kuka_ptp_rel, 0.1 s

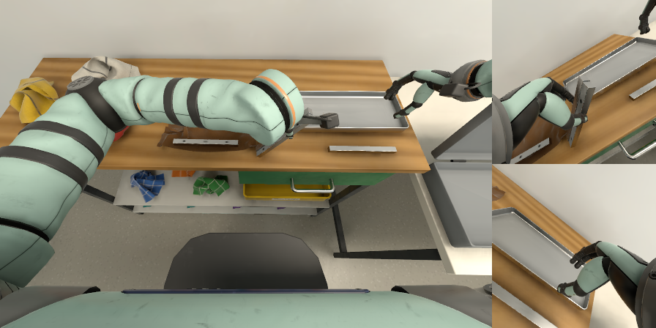R joints 16 92 -5 120 94 -63 60, 469 -355 964, 0 21 -98, 100 0 0, 43, tips 13 11 105, 18 67 105, 3 67 105. L joints 82 23 -63 119 81 -119 149, 405 -100 959, -3 -34 -94, -100 0 4, 13, tips 13 -22 104, 13 -57 105, 5 -38 53. Torso joints 213. Base. Head 0 55. Camera 146 -3 1313, 43 0 -90, 0 -100 0

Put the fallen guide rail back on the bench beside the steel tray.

R: GRIP(43.9)
L: PTP_REL {A1 -0.24, A2 -1.58, A3 -0.77, A4 -1.67, A5 -1.66, A6 0.73, A7 -0.40}
L: GRIP(0.0)
